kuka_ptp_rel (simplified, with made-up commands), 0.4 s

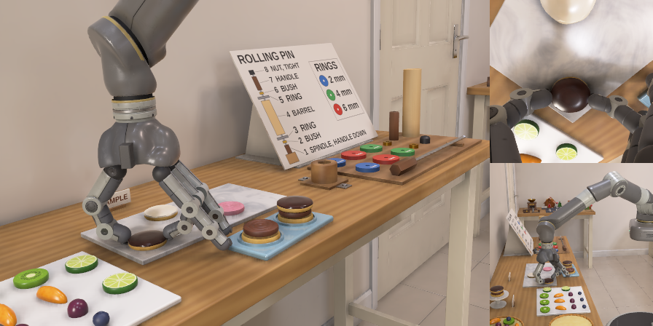R joints -61 65 -36 71 22 66 125, 573 443 18, 0 0 -100, -56 -83 0, 47, tips 0 -38 162, 30 108 169, 0 32 160, -30 113 167. Torso joints 748. Camera -96 658 292, 84 -48 -24, -51 -86 -6

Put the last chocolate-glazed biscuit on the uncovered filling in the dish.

PTP_REL {A1 -1.23, A2 -4.48, A3 -1.17, A4 3.29, A5 -1.88, A6 1.71, A7 -0.85}
GRIP(30.5)
SET_thumb({thumb_x 0.0, thumb_y 1.0, thumb_z -1.7})
SET_index({index_x 0.0, index_y -2.3, index_z 1.9})
SET_middle({middle_x 0.0, middle_y 0.3, middle_z 1.7})
